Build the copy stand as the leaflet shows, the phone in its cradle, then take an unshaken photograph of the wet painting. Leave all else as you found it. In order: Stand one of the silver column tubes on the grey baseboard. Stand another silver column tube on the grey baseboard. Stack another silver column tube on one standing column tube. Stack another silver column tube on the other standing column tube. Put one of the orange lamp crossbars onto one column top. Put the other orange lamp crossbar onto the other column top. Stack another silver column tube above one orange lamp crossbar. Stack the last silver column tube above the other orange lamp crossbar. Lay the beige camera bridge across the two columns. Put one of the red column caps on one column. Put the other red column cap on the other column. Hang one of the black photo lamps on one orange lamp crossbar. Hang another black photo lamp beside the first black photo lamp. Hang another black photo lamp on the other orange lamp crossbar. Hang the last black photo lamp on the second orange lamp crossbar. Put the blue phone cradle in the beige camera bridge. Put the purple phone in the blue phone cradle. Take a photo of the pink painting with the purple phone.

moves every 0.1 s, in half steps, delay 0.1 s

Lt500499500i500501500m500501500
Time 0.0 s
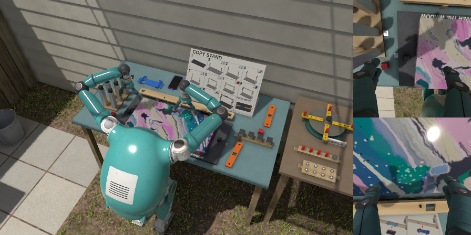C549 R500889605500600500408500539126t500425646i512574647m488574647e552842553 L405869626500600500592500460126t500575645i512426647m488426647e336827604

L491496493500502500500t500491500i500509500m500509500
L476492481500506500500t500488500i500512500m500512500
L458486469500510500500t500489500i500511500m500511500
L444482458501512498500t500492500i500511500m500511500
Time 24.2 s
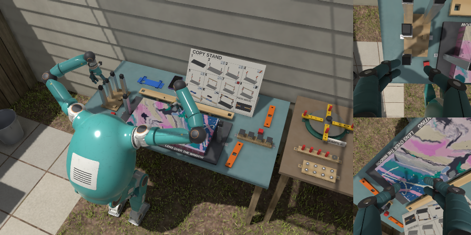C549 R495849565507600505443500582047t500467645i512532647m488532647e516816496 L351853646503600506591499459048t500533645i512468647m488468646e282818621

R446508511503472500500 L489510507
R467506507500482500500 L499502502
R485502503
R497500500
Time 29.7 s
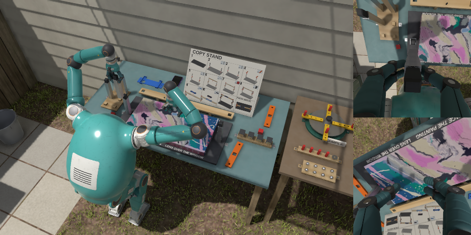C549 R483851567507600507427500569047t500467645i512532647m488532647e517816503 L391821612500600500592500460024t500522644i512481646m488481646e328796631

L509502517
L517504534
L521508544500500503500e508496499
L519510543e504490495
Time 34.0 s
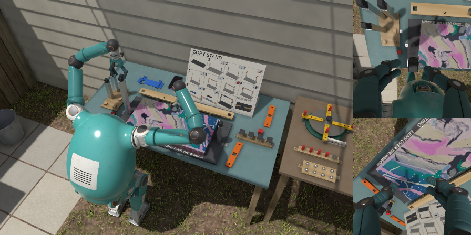C549 R497848563508600505447500585059t500461645i512537647m488537647e515816494 L396820623499600500592501461047t500533645i512468647m488468647e330795630

R567492473500544500500 L467478561496498502500e472476481
R563496471498544499500 L453506563500496500500e460500496
R570498463498554499500 L442532561504494498500
R579502455500564500500 L435550561507494498500
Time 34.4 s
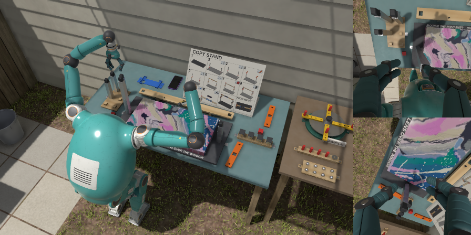C549 R512846557509600502479500598059t500461645i512537647m488537647e513817487 L390814634498600496592500461047t500533645i512468647m488468647e325789626

R581508449500570500500 L432562558506496499500
R580514446500572500500 L436568556503498500500
R578522449498574499500e475478470 L438570556
R575530450498574499500 L440574554501502498500
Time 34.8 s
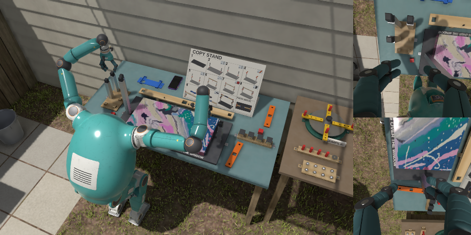C549 R529848546508600497529500596059t500461645i512537647m488537647e509816480 L376826647500600499593500464047t500533645i512468647m488468647e310798628

R571536452500574500500 L444576552e448534495
R569544455501574498500 L449578552502502501500
R568554459500574500500 L455578551502504501500
R568560462500572500500 L460576548
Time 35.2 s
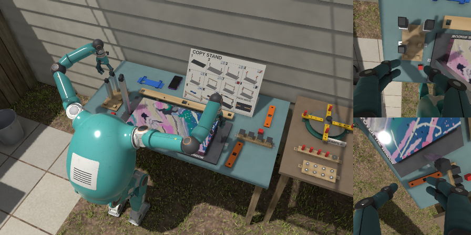C549 R547857535505600493580500560059t500461645i512537647m488537647e506813476 L362844660500600500593500462047t500533645i512468647m488468647e299806628

R567568466501572498500 L469558537500502500500
R565574472503572500500 L479538524500502500500
R564578479504570501500 L491518511
R562578485504566498500 L498506503
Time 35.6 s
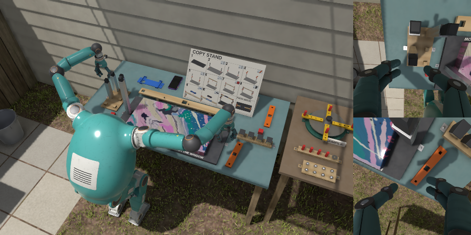C549 R561872528500600492599501511059t500461645i512537647m488537647e507813479 L356856667500600500592500461047t500533645i512468647m488468647e295812628

R555572492504556498500
R545562497504546498500
R540558501505540497500
R538556504507538495500
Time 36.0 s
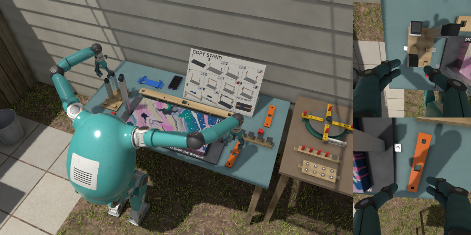C549 R571885527498600495597501474059t500461645i512537647m488537647e512816486 L356856667500600500592500461047t500533645i512468647m488468647e294812628

R532546505505530497500
R523534506504522498500
R513518503504512498500
hold
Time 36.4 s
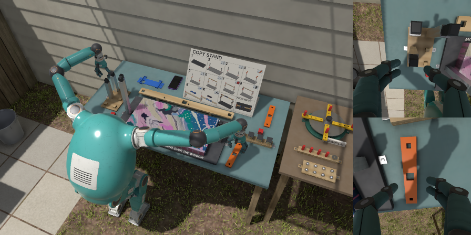C549 R578896528499600500588501452059t500461645i512537647m488537647e515820491 L356856667500600500592500461047t500533645i512468647m488468647e294812628

hold
hold
hold
R496516502 L506524499
R490536503 L508550499502500501500
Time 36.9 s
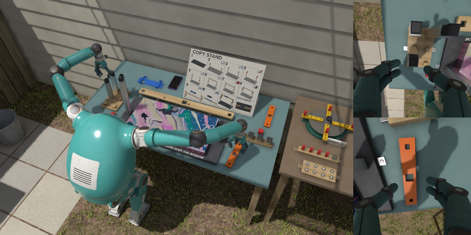C549 R578896528500600500587500451059t500461645i512537647m488537647e515820491 L356856667500600500592500461047t500533645i512468647m488468647e294812628

R489552504 L506566499
R490556503 L500566500
R494548501 L500558500e494510501
R497534500498500499500 L500546500
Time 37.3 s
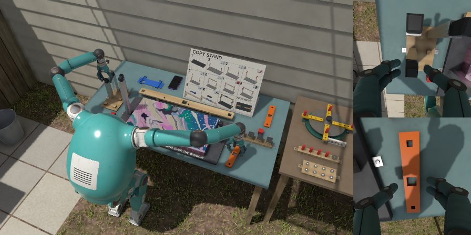C549 R576906528500600500587500451059t500461645i512537647m488537647e516821493 L357868666500600500592501461047t500533645i512468647m488468647e294816629

R500518500 L500526500
hold
hold
hold
